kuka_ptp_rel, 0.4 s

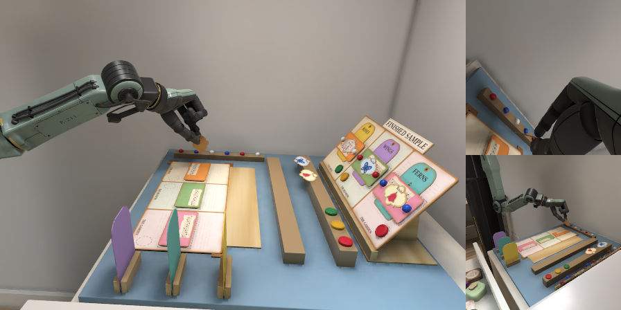R joints 1 -2 116 35 -61 -69, 605 108 113, 58 0 -81, 46 83 33, 0, tips 20 38 148, 23 59 149, 8 53 79, -13 50 71. Torso joints 616. Camera 440 -684 378, 30 88 -37, 95 -31 4

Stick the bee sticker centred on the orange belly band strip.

PTP_REL {A1 -0.23, A2 -0.15, A3 0.16, A4 -0.21, A5 0.14, A6 0.15}
SET_index({index_x -0.1, index_y -1.2, index_z 0.8})
